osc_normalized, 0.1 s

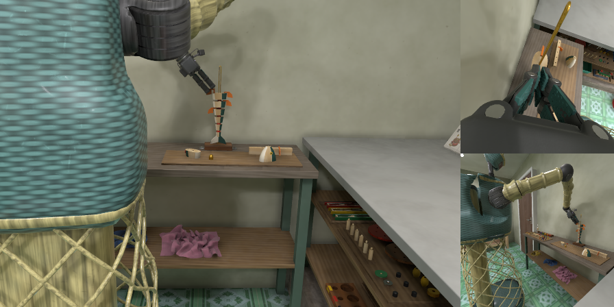R 855 -339 269, 1 -67 -74, -100 0 -1, 3. Base. Camera -826 -316 463, 96 -7 -28, -6 -100 3

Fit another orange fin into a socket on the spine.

[-0.001, -0.004, -0.023, 0.000, 0.000, 0.000, 1.00, 0.000, 0.000, 0.000]
